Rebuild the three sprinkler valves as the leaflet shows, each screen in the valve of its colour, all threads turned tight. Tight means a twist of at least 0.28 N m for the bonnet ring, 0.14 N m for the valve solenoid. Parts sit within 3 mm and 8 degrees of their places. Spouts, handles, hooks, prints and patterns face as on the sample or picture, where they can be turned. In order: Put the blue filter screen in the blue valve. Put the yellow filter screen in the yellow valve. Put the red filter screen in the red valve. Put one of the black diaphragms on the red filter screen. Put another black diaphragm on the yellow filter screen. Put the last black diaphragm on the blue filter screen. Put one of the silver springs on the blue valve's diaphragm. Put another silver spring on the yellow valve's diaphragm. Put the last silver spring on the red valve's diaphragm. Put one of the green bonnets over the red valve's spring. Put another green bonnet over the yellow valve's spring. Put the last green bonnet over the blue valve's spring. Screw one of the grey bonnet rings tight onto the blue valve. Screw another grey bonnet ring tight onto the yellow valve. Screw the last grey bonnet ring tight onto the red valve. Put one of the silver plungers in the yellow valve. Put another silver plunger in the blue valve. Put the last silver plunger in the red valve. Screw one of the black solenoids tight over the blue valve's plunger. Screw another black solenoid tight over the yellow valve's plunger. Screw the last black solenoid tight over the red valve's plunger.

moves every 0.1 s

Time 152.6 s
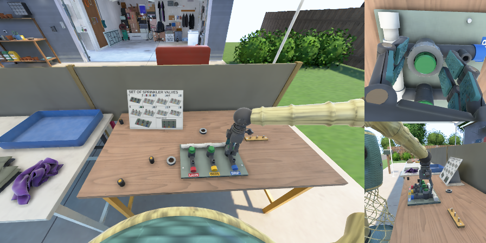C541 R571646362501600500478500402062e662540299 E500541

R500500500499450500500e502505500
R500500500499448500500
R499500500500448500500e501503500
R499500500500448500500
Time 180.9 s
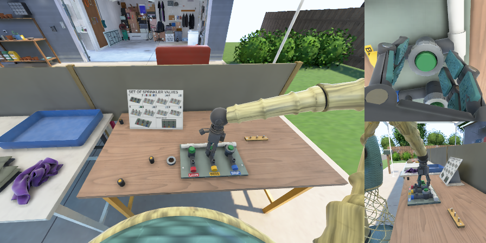C541 R542645360500600500534499594061e644536320 E500541

R500500500500450500500e502505500
R499500500500450500500
R500500499500451500500e502505500
R500500500500450500500e504506499
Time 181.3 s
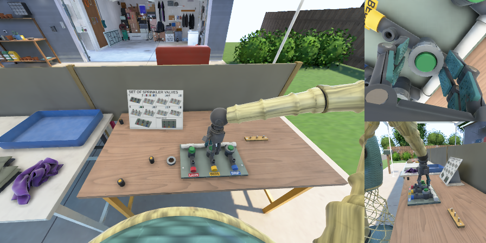C541 R542645360500600500470500595061e645538320 E500541

R500500500500450500500
R500500500500451500500e501504500
R499500500500451500500e502506500
R500500500500450500500
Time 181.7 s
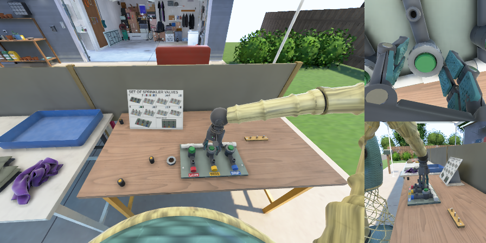C541 R542645360500600500408500540061e646539320 E500541

R501500500500450500500e501504500
R500499500500451500500
R500500500500451500500e502505500
R499500500500450500500
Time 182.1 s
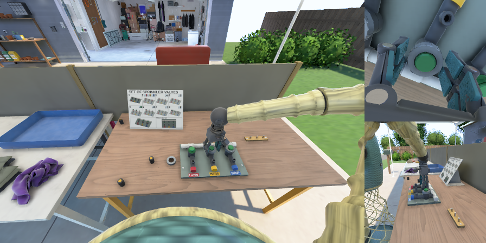C541 R543645360500600500403500476061e646541320 E500541

R499500500500450500500e502505500
R500500500500452500500
R500500500500466500500
R500500500500485500486
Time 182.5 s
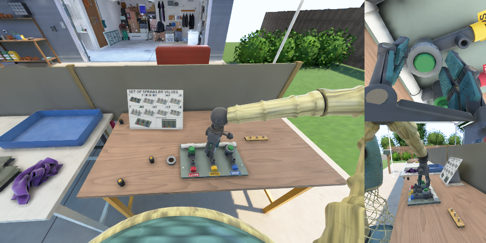C541 R542645360500600500446500416061e647542320 E500541

R500500500500512500500e501502500
R500500500500536500500
R500500499500548500500e499498500
R500500499500550500500
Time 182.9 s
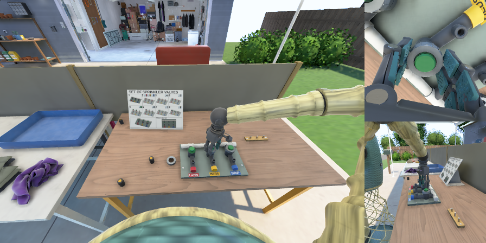C541 R543645360500600500417500445051e646541320 E500541

R500500499500550500494e499498500
R500500500500550500500
R500500500500550500500e500498500
R500500500500550500500
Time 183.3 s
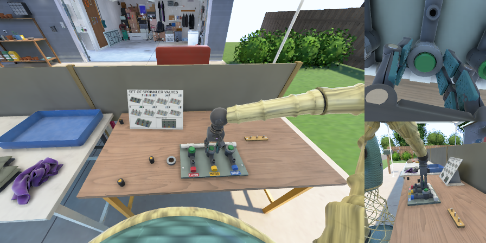C541 R542645360500600500401500517051e646540321 E500541

R500500500500550500500e499497500
R501500500500550500500
R501500500500550500500e500497499
R501500499500550500500
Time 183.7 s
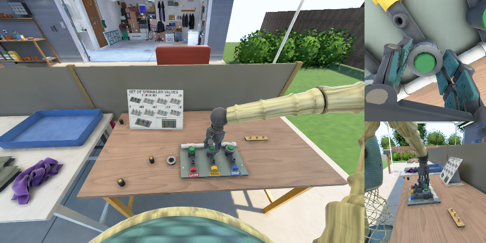C541 R542645360500600500440500580051e645538321 E500541

R501500499500550500500e500496499
R501500499500551500500
R501500499500550500500e498497500
R501500499500550499500
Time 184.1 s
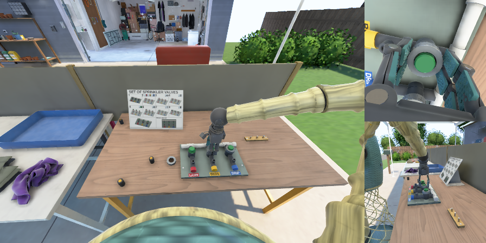C541 R542645360500600500511500599051e644537320 E500541

R501500499500550499500e499496500
R501500498500550499500
R501500498500550500500e497495500
R501500498500550500500e498496500
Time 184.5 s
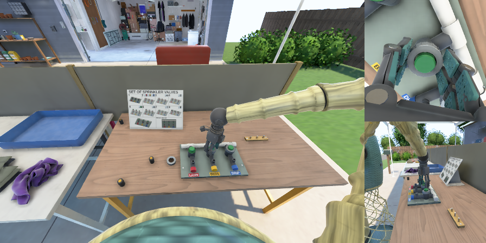C541 R542645360500600501577500564051e643535320 E500541

R501500498500550500500
R501500498499550500500e497495500
R501500498499550500500
R501500498499550500500e497496500
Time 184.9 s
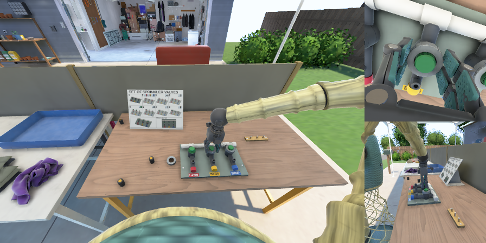C541 R542645360500600501600500494051e642532321 E500541

R501500498499550500500
R500500498499550500500e498496500
R500500498500550500500
R500500498500550500500e498495500
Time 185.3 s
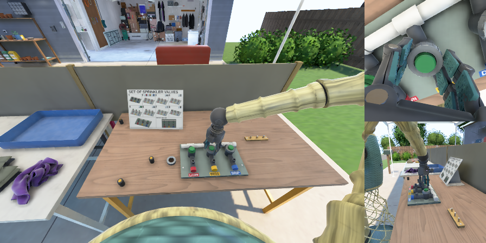C541 R542645360501600501568500427051e640529321 E500541

R500500498500550500500
R500500498500550501500
R500500498500546501500e480470500
R500500498500529500500e479470500
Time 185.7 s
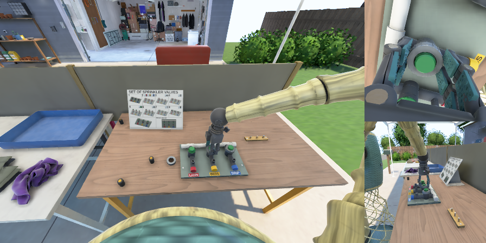C541 R542646360500600500502500400051e636523321 E500541

hold
R500500498500502500500
hold
hold
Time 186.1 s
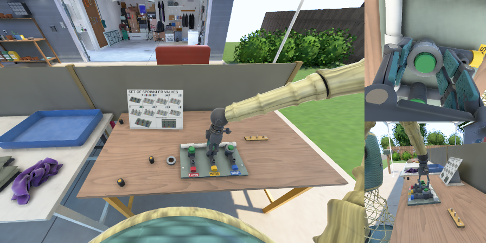C541 R542645360500600500492500400051e633519321 E500541

R499500500500500500500
hold
hold
hold
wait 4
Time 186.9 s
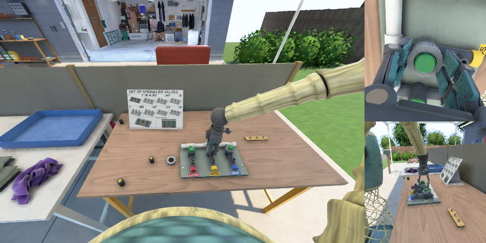C541 R542645360500600500491500400051e633519321 E500541

R500500500500500500510
R500500499500498500500
R500500499500492500500
R500500499500475500500e503505500
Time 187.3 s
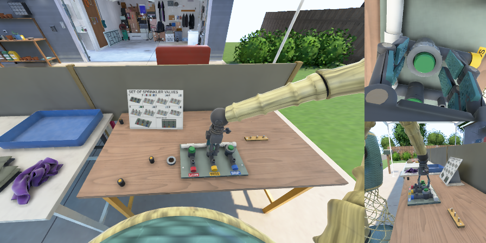C541 R543645360500600500497500400061e634519321 E500541

R500500500500457500500e506509500
R500500500500450500500e507511500
R500500500500449499500e506510501
R499500500500448500500
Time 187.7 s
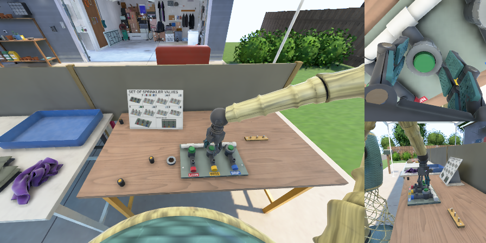C541 R542645360500600500570500428061e636523321 E500541

R499500500500448500500e506508500
R500500499500449500500e506510500
R500500500500449500500e505509500
R500500500500449500500e504507500
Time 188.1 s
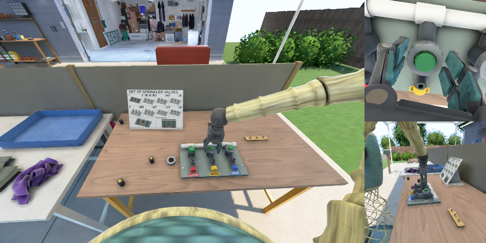C541 R542645360500600500600500498061e639527321 E500541

R500500500500448499500e504507500
R500500500500449500500
R500500500500449500500e504507500
R500500500500449500500
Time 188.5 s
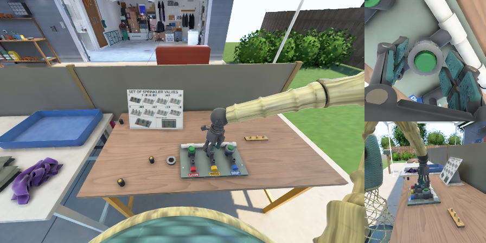C541 R543646360500600500573500569061e641530321 E500541

R500500500500448500500e504507500
R499500500500448500500
R500500500500449500500e503507500
R500500500500449500500
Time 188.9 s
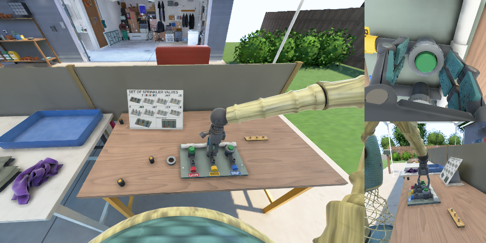C541 R542646360500600500513500599061e642533321 E500541

R500500500500448500500e503507500
R499499500500448500500
R500500500500449500500e503506500
R500500500500449500500e504507499
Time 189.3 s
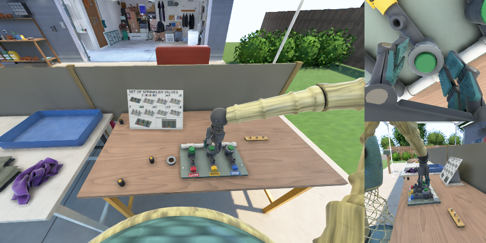C541 R543646360500600500432500573061e643535321 E500541

R500500499500449500500
R500500500500448500500e503505500
R499499500500448500500
R500500500500449500500e502505500
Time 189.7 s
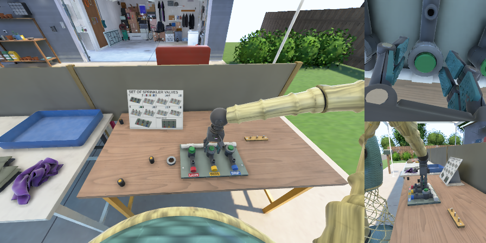C541 R542645360500600500400500503061e644537321 E500541

R500501500500449500500
R500500500500449500500e504506499
R499499500500448500500
R500500500500449500500e501504500
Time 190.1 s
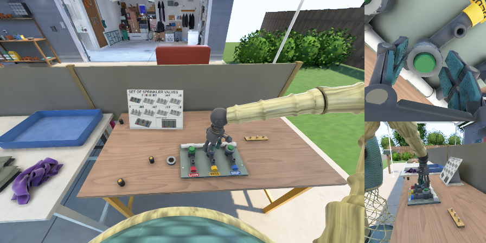C541 R542645360500600500427500432061e645539321 E500541

R500500500500461500500
R500500500500480500485
R500500500500506500500e501501500
R500500500500532500500
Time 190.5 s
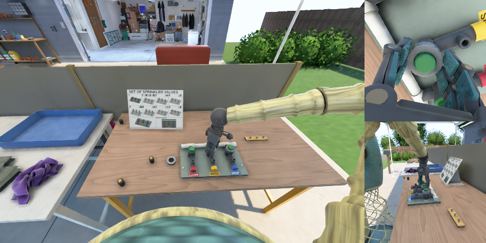C541 R543646360500600500437500423051e645540320 E500541

R500500499500547500500e499497500
R500500499500550500500
R500500500500550500494e499498500
R500500500500551500500
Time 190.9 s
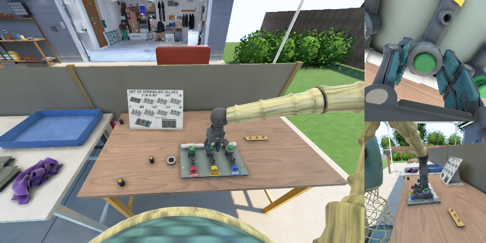C541 R542645360501600500401501487051e645538321 E500541

R500500500500551500500e499497500
R500500500500550500500
R501500500500550500500e499496499
R501500499500550500500
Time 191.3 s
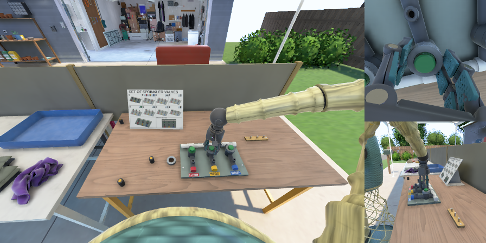C541 R542645360500600500414500551051e644536321 E500541

R501500499501550500500e499496499
R501500499501549500500
R501500499500550500500e500495499
R501500499500550500500
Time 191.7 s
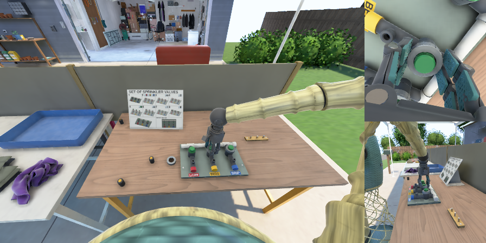C541 R542646360500600500482500598051e642534321 E500541

R501500499501550500500e499496499
R501500499501550500500
R501500498500550500500e499495499
R501500498500550500500
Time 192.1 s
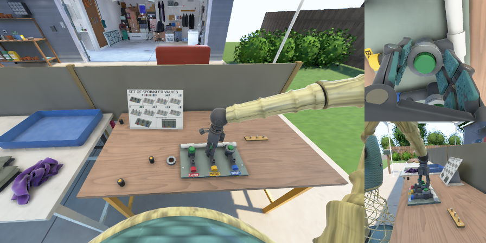C541 R542646360500600500554500584051e642532321 E500541

R501500498500550500500e496495500
R501501498500550499500
R501501498500550499500e496494501
R501501498500550500500
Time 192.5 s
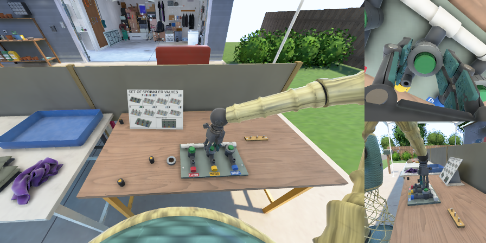C541 R542646360500600501597500524051e640529321 E500541

R501501498500550500500e496493500
R500501498499550500500e491487501
R500501497499550500500e473463501
R500501498499551500500e467456501
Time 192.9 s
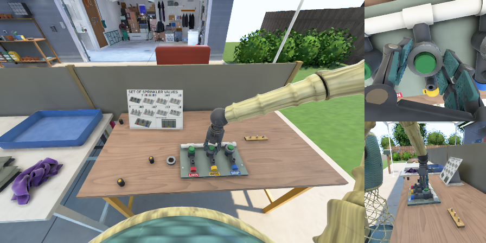C541 R542646360500600501591501459051e634521321 E500541

R500500498499552500500
R500500498499552500500e483482501
R500500498499553500500e486485501
R500500498499553500500e486486500
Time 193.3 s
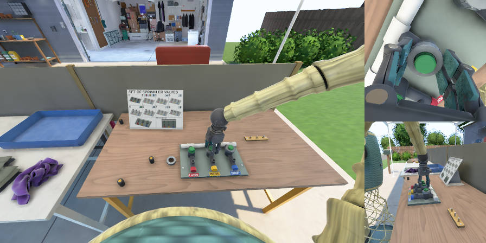C541 R542646360500600501535501406051e626511321 E500541

R500500498499547500500e486486500
R500500498499528500500
hold
hold
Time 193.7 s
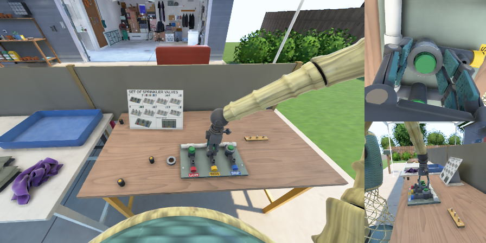C541 R542646360500600501491501400051e622506321 E500541

R500500500500500500500
hold
hold
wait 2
R500500499500498500510
